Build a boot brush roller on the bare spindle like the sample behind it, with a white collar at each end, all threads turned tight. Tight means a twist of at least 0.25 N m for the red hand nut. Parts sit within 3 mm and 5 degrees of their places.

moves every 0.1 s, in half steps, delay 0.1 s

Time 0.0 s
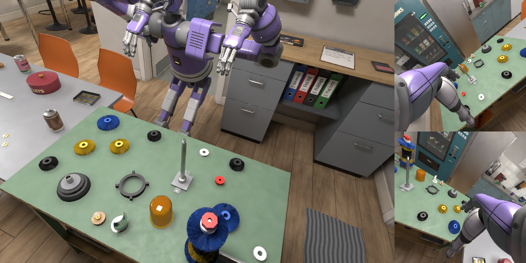C543 R446601480500600500450500414096t515488623i521606624m504606625r487607622e387556526 L534592442500600500550500586096t515512623i521394624m504394625r487393622e589599487

hold
Lm500502500
Li498500500m500519499r500511501
Li496500500m500544485r500542494
Li495500500m502554462r502563467
Lm502539457r503549448
Li498500500m502516470r502521457
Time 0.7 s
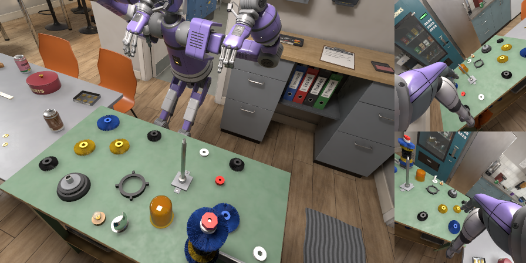C543 R446601480500600500450500414096t515488623i521606624m504606625r487607622e387556526 L534592442500600500550500586076t515512623i517395624m505448598r489451601e589599487

Lr501502478
Lm500501494r500500492
Lm500500496
Rm500498500 Lr500500499
Ri498500500m500481499r500489501
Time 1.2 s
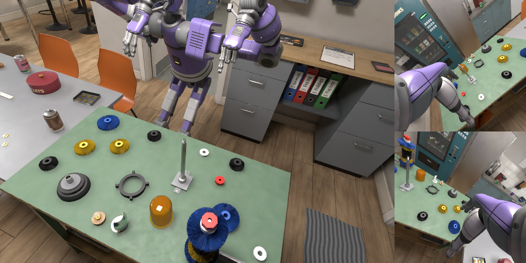C543 R446601480500600500450500414096t515488623i521606624m504606625r487607622e387556526 L534592442500600500550500586072t515512623i515394624m506456575r490460566e589599487

Ri496500500m500456485r500458494
Ri495500500m502446462r502437467
Rm502461457r503451448
Ri498500500m502484470r502480459
Rr501497481
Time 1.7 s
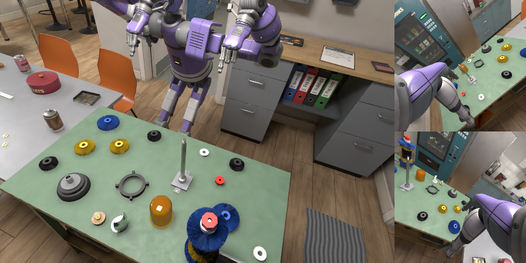C543 R446601480500600500450500414072t515488623i516604624m506545584r490540580e387556526 L534592442500600500550500586072t515512623i515394624m506456575r490460566e589599487

Rm500499494r500499493
Rm500500496r500500495
Rr500501496
hold
L497502501502500501500
L496502500503502504500
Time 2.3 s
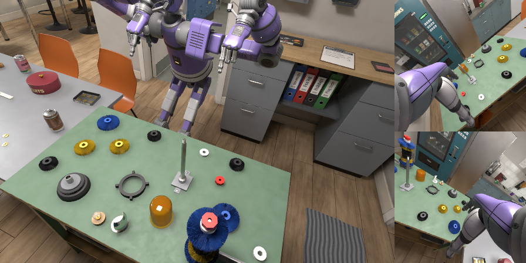C543 R446601480500600500450500414072t515488623i515606624m506544575r490540566e387556526 L534592442500600500550500586072t515512623i515394624m506456575r490460566e589599487

L494502499504502505500
L492502498504502505500e499506493
L489504499503504506500e498508492
L488502498505504507500e497508489
L487502499507504508500e498506492
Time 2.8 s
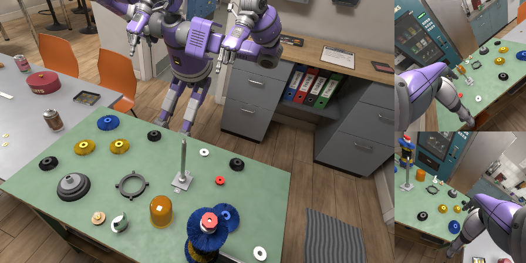C543 R446601480500600500450500414072t515488623i515606624m506544575r490540566e387556526 L532592442496600503552500585072t515512623i515394624m506456575r490460566e589600486

L484502500507506508500e497502489
L484504500509506509500e496502491
L482502499509506509500e497502489
L480502498510506510500e493504487
Re500502500 L479500500510506510500e492504486
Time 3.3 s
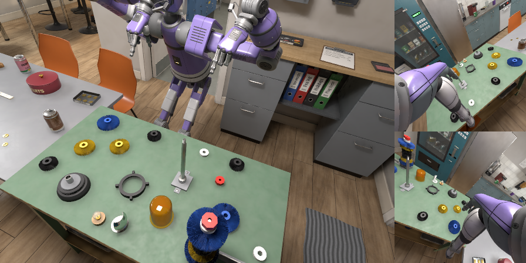C543 R446601480500600500450500414072t515488623i515606624m506544575r490540566e387556526 L528593442488599511556498583072t515512623i515394624m506456575r490460566e587601484

Re500498500 L478498502510506510500e492504486
L477496501509508512500e495498488
Re500498500 L477498501510506510500e492500489
L476496502512506511500e493496487
Re501500498 L477492501512506511500e493496487
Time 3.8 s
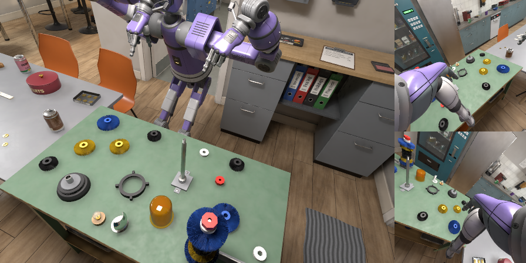C543 R446601480500600500450500414072t515488623i515606624m506544575r490540566e387556526 L521593442480596521562496579072t515512623i515394624m506456575r490460566e585602480

L479494500513506510500e495494488
Re500500500 L482492499510506510500e492496489
L486496497509504509500e495500493
Re500500500 L491496492507502508500e495502493
Re501500498 L495500488507502508500e495506493
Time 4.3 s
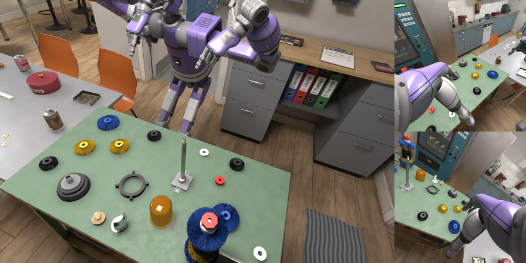C543 R446601480500600500450500414072t515488623i515606624m506544575r490540566e387556526 L516590443472591532566494575072t515512623i515394624m506456575r490460566e584601478

Re501500498 L497502485504504509500e495510493
Re498502499 L499506481502504508500e493512492
L497506480502504505500e492512489
L496508479502504505500e492512489
L493508480500504504500e490510485
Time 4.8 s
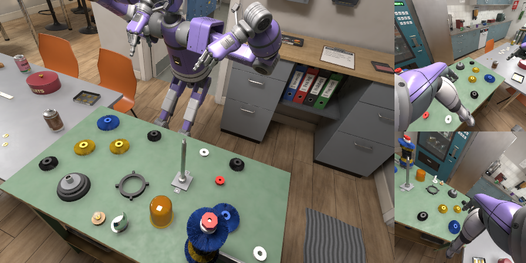C543 R446601480500600500450500414072t515488623i515606624m506544575r490540566e387557525 L515591439467587536569496572072t515512623i515394624m506456575r490460566e582603475

L490508481500506504500e488510484
L487506482498506503500e488506484
L486506481498508503500e488504484
L483506481499508502500e486500481
L483502481497506501500e486500483
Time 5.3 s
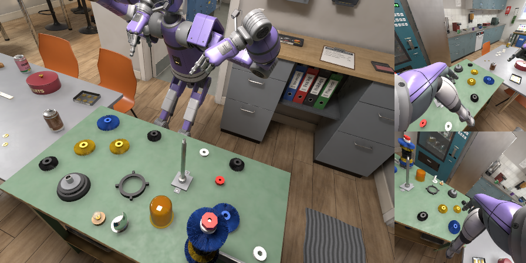C543 R446601480500600500450500414072t515488623i515606624m506544575r490540566e387557525 L512593433466586538573499568072t515512623i515394624m506456575r490460566e579605471

L484500484497506501500e486496483
L484500484496506500500e486492483
L483500486497506498500e486490483
L483498486497506498500e489490487
L485496487497506498500e491490491
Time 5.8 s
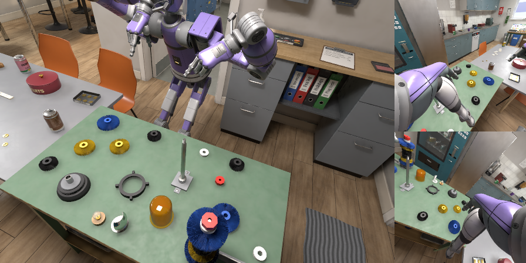C543 R446601480500600500450500414072t515488623i515606624m506544575r490540566e387557525 L507593429469587538577500563072t515512623i515394624m506456575r490460566e575603467

L486496488495504497500e489486487
L488496489495504497500e493486492
L489496491495504497500e493486492
L491494492495504497500e493486492
L491496491496502495500e493488492
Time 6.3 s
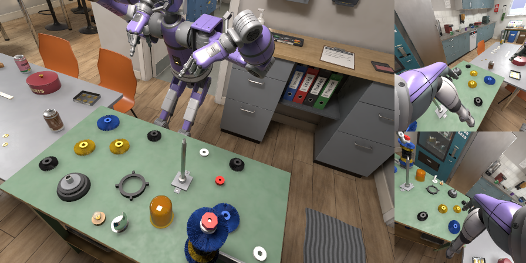C543 R446601480500600500450500414072t515488623i515606624m506544575r490540566e387557525 L504592426473589536580501560072t515512623i515394624m506456575r490460566e572600464

L493496492497502496500e494486494
Re500498500 L494496494497502498500e497486498
L494496494497502498500e497490498
Re500502500 L497496494497500498500e497492498
L497496496497500498500e497492501
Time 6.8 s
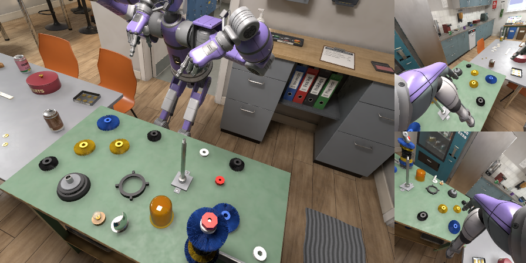C543 R446601480500600500450500414072t515488623i515606624m506544575r490540566e387556525 L502591424476591533582500558072t515512623i515394624m506456575r490460566e571597462

L499498497e498494499
Le498494499
hold
hold
L500500500
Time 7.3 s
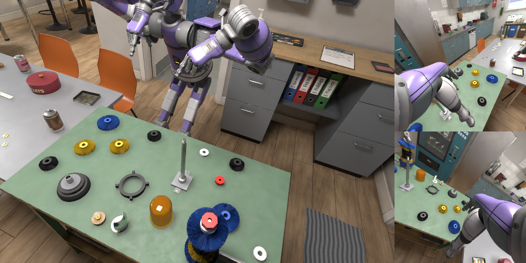C543 R446601480500600500450500414072t515488623i515606624m506544575r490540566e387556526 L502591423477592532582500558072t515512623i515394624m506456575r490460566e570595462

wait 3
R501504503502500497500
R502510505506502490500
R502516508512506484500
R505520512516508475500e478520506 L498500499499500497500
R507524516520510468500e472526509
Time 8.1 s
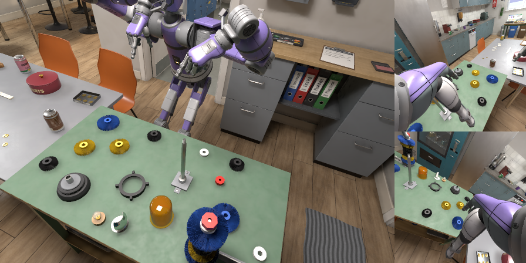C543 R447603482509599506448510415072t515488623i515606624m506544575r490540566e385559525 L502591423477592532582500558072t515512623i515394624m506456575r490460566e570595462

R509528521525512459500e464536512
R513526526529516452500e459546512
R517522528533520445500e456552517
R520516530540526437500e454560520
R521506528544532433500e454566525
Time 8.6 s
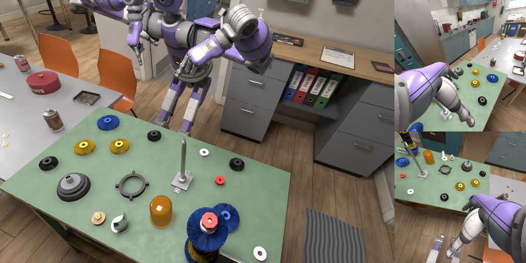C543 R453609489552581526450554432072t515488623i515606624m506544575r490540566e376569529 L502591423478592532582500558072t515512623i515394624m506456575r490460566e570595462

R519494524549536429500e454570534
R514480517555542423500e453576543
R503466504558548420500e458582547
R487458490565552417500e462578559
R466454474571558414500
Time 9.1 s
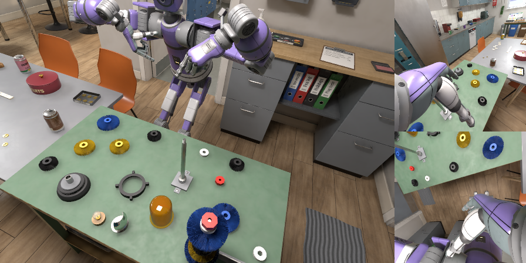C543 R458602493597513519490598485072t515488623i515606624m506544575r490540566e364588538 L502591423478592532582500558072t515512623i515394624m506456575r490460566e570595462

R440454455577562412500
R413462438580564410500
R391466428581566412500
R375464421581564412500e491528577
R373452424573558415500e494510563
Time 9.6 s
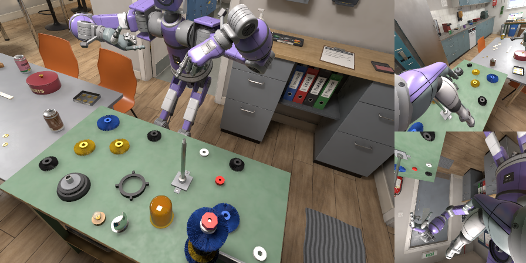C543 R435588475569451447570564532072t515488623i515606624m506544575r490540566e357607559 L502591423478592532582500558072t515512623i515394624m506456575r490460566e570594462

R371438428567554414500e498500545
R376432440560546417500e499490534
R375440449560540412500e500486525
R382454461560534410500e500486525
R393474474559528411500e501488519
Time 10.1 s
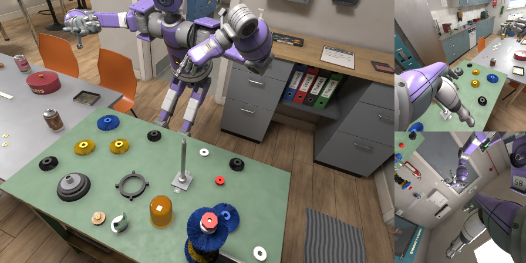C543 R398574456499474403597476505072t515488623i515606624m506544575r490540566e356606571 L502591423478592532582500558072t515512623i515394624m506456575r490460566e570595462

R402486486557526410500e500486521
R416504499555522409500
R432516510557516410500
R447526521556512412500
R458534529558512418500
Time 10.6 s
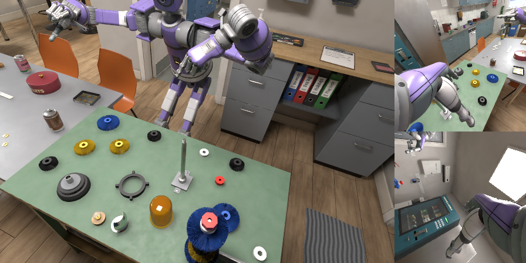C543 R375577455484538409547422459072t515488623i515606624m506544575r490540566e357603577 L502591423478592532582500558072t515512623i515394624m506456575r490460566e570595462

R468544537560514430500
R473546544558514445500
R477548549554510457500
R483544550548508467500
R490538554547506474500
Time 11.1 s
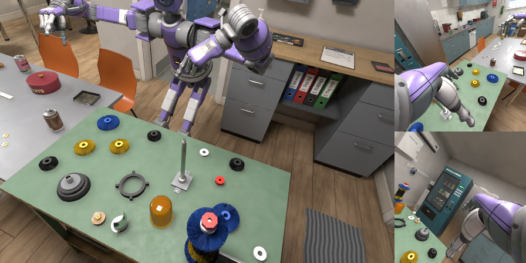C543 R368591468509581441499441419072t515488623i515606624m506544575r490540566e357599582 L502591423478592532582500558072t515512623i515394624m506456575r490460566e570595462

R496532557545502477500
R500526557540500477500
R504520558537500479500
R508516555533498482500
R507512550528496486500
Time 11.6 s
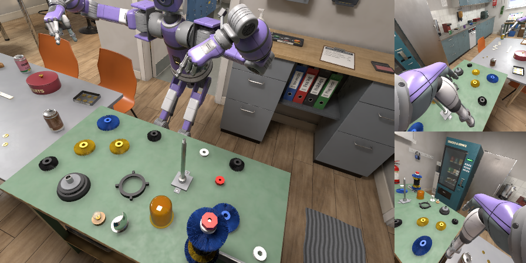C543 R369599484527593474489476404072t515488623i515606624m506544575r490540566e358598585 L502591423478592532582500558072t515512623i515394624m506456575r490460566e570595462

R507508545526496487500
R508504539522496489500
R505502532517496491500
R504502525513498493500
R504500518509498496500
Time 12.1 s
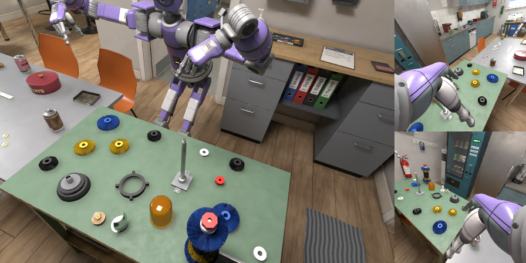C543 R371601496538592494491497400072t515488623i515606624m506544575r490540566e358597586 L502591423478592532582500558072t515512623i515394624m506456575r490460566e570595462

R504500509
hold
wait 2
B500501500
B502504501
R500500500 B503508502
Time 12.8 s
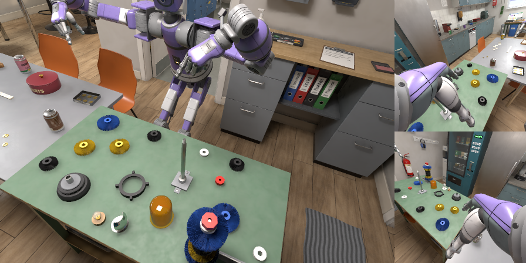C543 R371601498539592496491500400072t515488623i515606624m506544575r490540566e359597586 L502590423478592532582500558072t515512623i515394624m506456575r490460566e570595462

B505512503
B506515503
B508519504
B509522505
B510526506
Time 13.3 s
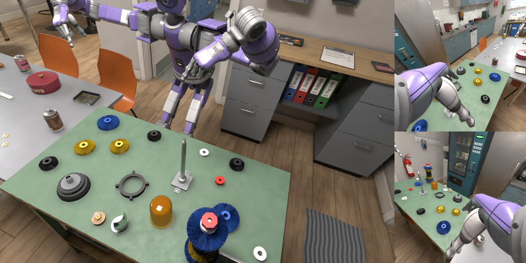C543 R376601491539592497492500400072t515488623i515606624m506544575r490540566e363597579 L508590417478592531581500559072t515512623i515394624m506456575r490460566e575595457

B512528506
B513531507
B513533508
B514536508
B515536508
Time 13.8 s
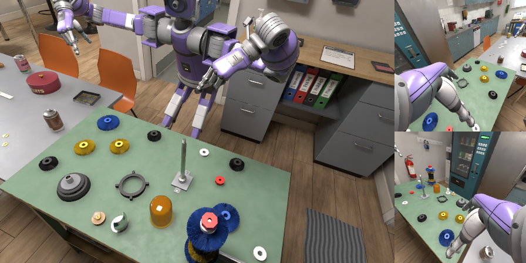C543 R388601475539592498495500400072t515488623i515606624m506544575r490540566e373597562 L521590405477592531579500561072t515512623i515394624m506456575r490460566e589595446

B515538509
B515538509
B516538508
B516539509
B515539509
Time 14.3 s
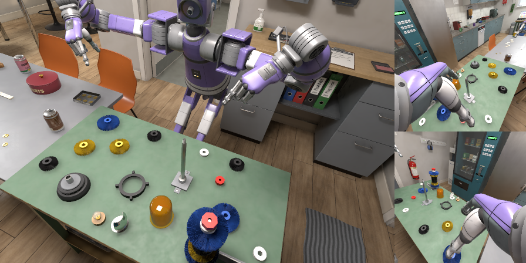C543 R405601455539592499498500400072t515488623i515606624m506544575r490540566e386597542 L540590389476592530577500563072t515512623i515394624m506456575r490460566e606595432

B515538509
B515537508
B515536508
B513533507
B512531507
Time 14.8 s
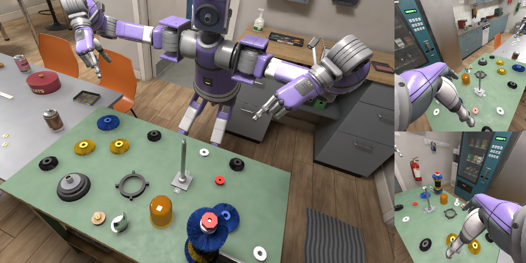C543 R422601435539592500501500400072t515488623i515606624m506544575r490540566e401597521 L560591373475592529575500566072t515512623i515394624m506456575r490460566e623595419

B511528506
B511526506
B510523505
B508520505
B506516504
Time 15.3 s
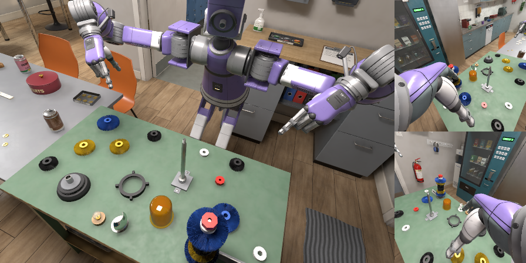C543 R435601420539592501504500400072t515488623i515606624m506544575r490540566e412597507 L574591362474592529574500567072t515512623i515394624m506456575r490460566e637595409

B505512503
B504509502
hold
L500500500
hold
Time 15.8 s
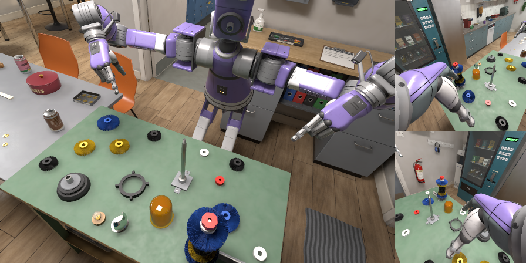C543 R441601415539592502505500400072t515488623i515606624m506544575r490540566e416597501 L580591358474592529573500568072t515512623i515394624m506456575r490460566e642595406

hold
hold
hold
hold
hold
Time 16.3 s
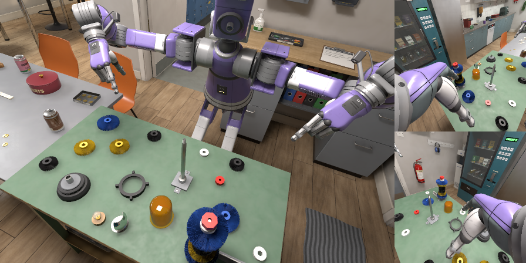C543 R440601415539592502505500400072t515488623i515606624m506544575r490540566e416597501 L580591358474592529573500568072t515512623i515394624m506456575r490460566e642595406

R493510505t500505501i500496501 L498512495500498500500t500495501i500504501
R486524513500498500500t500510502i500490502 L499526486500496500500t500490502i500510502
R473544524500496500500t500512501i500488501 L499544477500494500500t500488501i500511501
R461562533500494500500t500511499i500487495 L499562469500492500500t500489499i500513496
R454576541500492500500t500510494i500489491 L496576461500490500500t500490494i500511491
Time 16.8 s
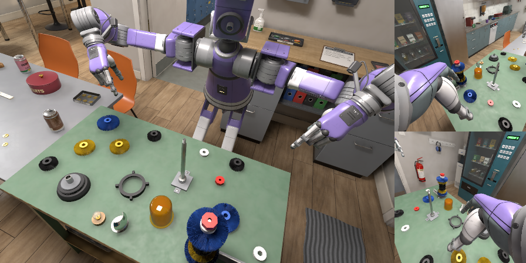C543 R436608419539592502507500400054t515499625i515593625m506544575r490540566e416598506 L579598355473592528571500571055t515501625i515406625m506456575r490460566e643596407

R450584545500492500500t499511488i500488484 L495588456500488500500t500489487i500512484
R447586546500492500500t501511484i500495492 L497594452500486500500t500490484i499504492
R447586546500492500500t500504491i500497493 L497592452497486501500t499496491i500503493
R447586546500492500500t500502496i500500499 L495592451499488502500t499499499i500502498
R447586546500492500500t499502500i500497499m500500499r500500499 L495592451500488500500t500496501i501506497m500500498r500500498
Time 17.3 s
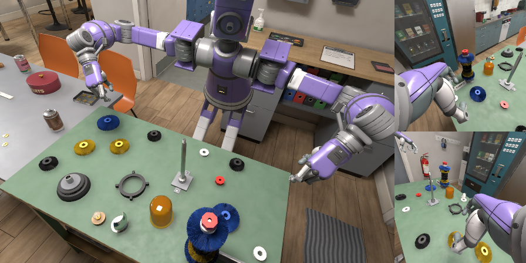C543 R422630431539592505514499401033t516514609i516579610m506544575r490540566e420599520 L578621342470592524563500578033t515486609i515420610m506456575r490460566e645602409

R447586546502490501500t500501498i500499498r500499500 L494592453500486500500t500498500i500501500m500500499r500500499
R447586546502490501500t500501500i500498499r500499500 L496592454498486499500t500495498i500503500m500500498r500500498e489516487
R447586546500492500500t501505499i501495498m500500498r500500498 L497594452498488499500t501493498i501506499m500500497r500500497e485516485
R448584544500492500500t500501500i500499500m500500501r500501500 L497590452498488499500t501493498
R448586544502490501500t501505497i501496498m500500499r500501499 L496592454500486500500t501504498i500496499m500500502r500500502
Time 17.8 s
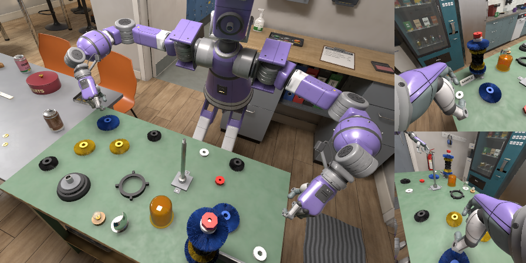C543 R408653443539592508522499402027t516518608i516575608m506544573r490540565e421600523 L577646329467592521554500584023t515480609i516427609m506456571r490460563e641607405

R448586544502490501500t500498499i500503500m500500501r500500501 L495594451500486500500t500507499i499493500
R452578542499492502500r500500501 L495592451497486501500m500500503
R458570538499494502500t500497500 L496590454497488501500t500502500
R467554530501496503500 L496582459500488500500
R479536518502496501500 L494568465500490500500
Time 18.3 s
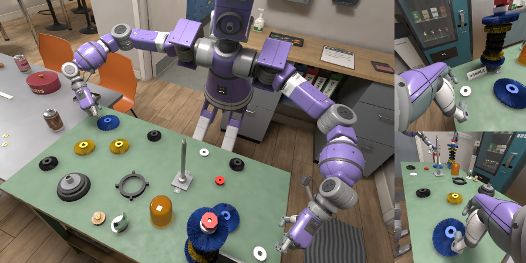C543 R395674455538592511529499404029t516517607i516577608m506544574r490540566e419605517 L576671317465592517543500590031t516485607i516422608m506456574r490460566e633616398

R487522511 L497550473498492499500
R493512505500498500500 L499534481498494499500
R497506505 L499520490
R499502502 L500512496
hold
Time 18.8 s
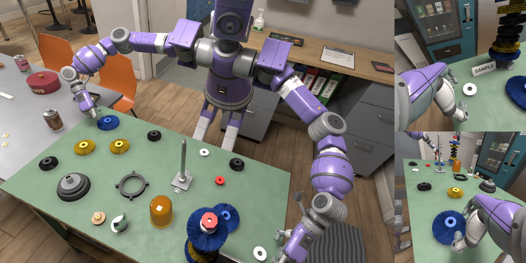C543 R393678457538592512531500405029t516516607i516578608m506544574r490540566e418608513 L575681311464592515538500592031t516485607i516422608m506456574r490460566e626622395

hold
hold
L488504498
L475510495
L462518495500498500500e479502488
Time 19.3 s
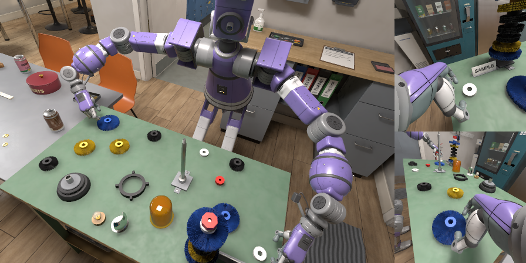C543 R393678457537592512530500405029t516516607i516578608m506544574r490540566e418608513 L573682311464592515538500592031t516485607i516422608m506456574r490460566e625623394

L459524495
L468526496
L483526497
L496514500
L500504500
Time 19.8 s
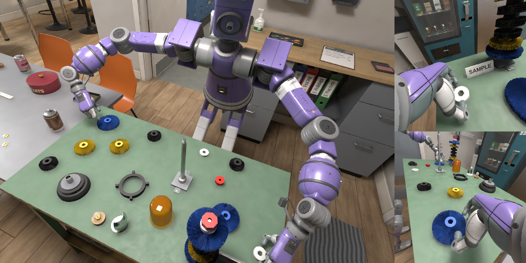C543 R393678457537592512530500405029t516516607i516578608m506544574r490540566e418607513 L566688310464592515538500593031t516485607i516422608m506456574r490460566e619625391

hold
hold
L500502500
L499506502
L501510503
L501510503500502500500
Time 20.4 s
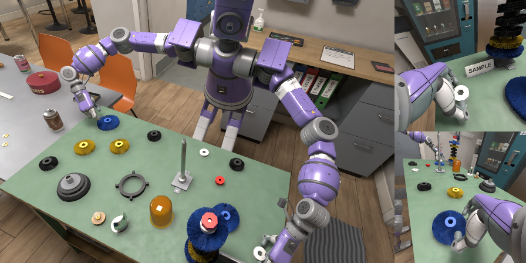C543 R393678457537592512530500405029t516516607i516578608m506544574r490540566e418607513 L566689310464592515537500593031t516485607i516422608m506456574r490460566e619626392

L500510500
L498512499
L500512500
L500512500
L500500500
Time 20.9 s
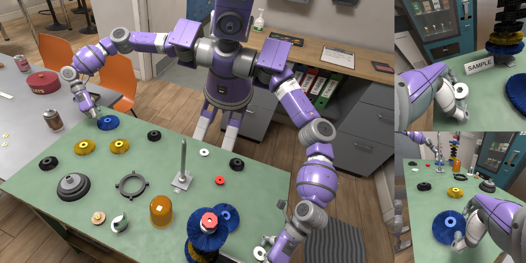C543 R393678457537592512530500405029t516516607i516578608m506544574r490540566e418607513 L566692310464592515538500592031t516485607i516422608m506456574r490460566e618628392

hold
hold
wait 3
Lt500497499i500503499
Lt501492499i501508499
L502502501t501489499i501511500
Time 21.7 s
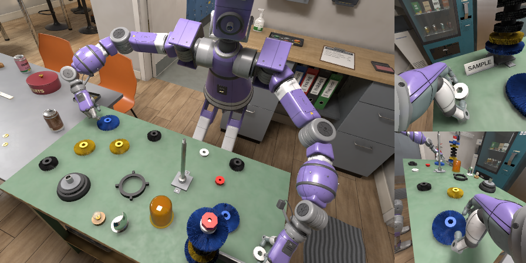C543 R393678457537592512530500405029t516516607i516578608m506544574r490540566e418607513 L566692310464592515538500592030t516484607i516422608m506456574r490460566e617628392

Lt500494500i500501500
Lt500497499i501502498m500500498r500500499
Lt500494498i501507497m500500497r500500497
Lt500493498i501509497m500500497
Lt500491497i501510497m500500497r500500497
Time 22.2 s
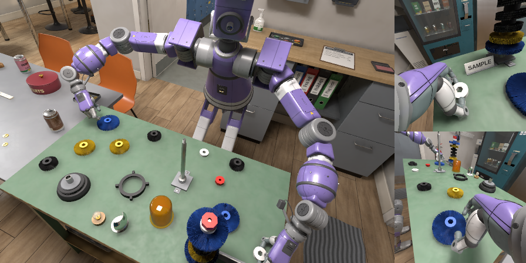C543 R393678457537592512530500405029t516516607i516578608m506544574r490540566e418607513 L566692310464592515538500592022t517478606i517427607m506456572r490460564e618628392

L500498500m500500497r500500497
L498486499m500500497
L496470503m500500497r500500497
L485452515
L471438527t501491498m500500497r500499497
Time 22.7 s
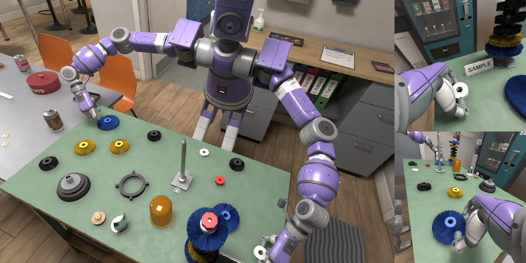C543 R393678457537592512530500405029t516516607i516578608m506544574r490540566e418607513 L566689310464592515538500592022t516478606i517427607m506456568r490460560e619626392

L456432542500502500500
L446430552500504500500m500500497
L440428558502506501500m500499498r500499499
L440430558502506501500
L438428557e511470501
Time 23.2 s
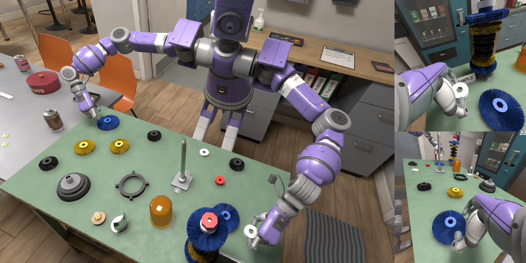C543 R393678457538592512530500405029t516516607i516578608m506544574r490540566e418607513 L554671322464592515540500592022t517478607i517427607m506456564r490459557e627617394

L438428557502504501500r500499499e504472497
L441430556502506501500e497474494
L438428557
L438430557500504500500
L440430558500504500500
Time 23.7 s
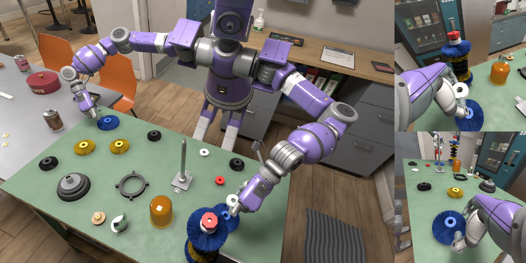C543 R393678457537592512530500405029t516516607i516578608m506544574r490540566e418607513 L538652337465592517544500590022t517478607i517427607m506455563r490457556e628610393

L439428560500506500500
L440430558
L437430559503504499500
L436432561503506499500e453466474
L434444561500506500500e452468475
